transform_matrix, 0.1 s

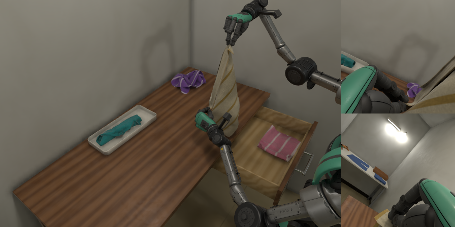R 578 -125 1270, 8 60 -80, 6 79 61, 0, tips 13 44 124, 23 45 124, 6 53 126, -10 43 56, -22 42 51. L 636 -76 939, 30 -92 -26, -94 -25 -22, 0, tips 15 -42 125, 24 -50 126, 6 -50 126, -10 -40 64, -21 -39 58. Base. Camera 166 796 1708, 49 -61 -62, -80 -60 -4
right matrix: -0.995 0.060 0.081 0.578 0.097 0.793 0.601 -0.125 -0.028 0.606 -0.795 1.270; gripper: 0.000; thumb: 0.013 0.044 0.124; index: 0.023 0.045 0.124; middle: 0.006 0.053 0.126; ring: -0.010 0.043 0.056; little: -0.022 0.042 0.051
left matrix: -0.142 -0.942 0.303 0.636 -0.309 -0.248 -0.918 -0.076 0.940 -0.224 -0.256 0.939; gripper: 0.000; thumb: 0.015 -0.042 0.125; index: 0.024 -0.050 0.126; middle: 0.006 -0.050 0.126; ring: -0.010 -0.040 0.064; little: -0.021 -0.039 0.058
base: 0.000 0.000 0.000

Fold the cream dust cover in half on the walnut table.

right matrix: -0.995 0.059 0.081 0.578 0.097 0.793 0.601 -0.125 -0.029 0.606 -0.795 1.270; thumb: 0.019 0.072 0.110; index: 0.020 0.036 0.119; middle: 0.005 0.037 0.118; ring: -0.011 0.042 0.056; little: -0.021 0.042 0.051
left matrix: -0.142 -0.942 0.302 0.635 -0.309 -0.248 -0.918 -0.076 0.940 -0.224 -0.256 0.939; thumb: 0.018 -0.073 0.110; index: 0.019 -0.034 0.119; middle: 0.005 -0.035 0.117; ring: -0.010 -0.040 0.061; little: -0.020 -0.039 0.056
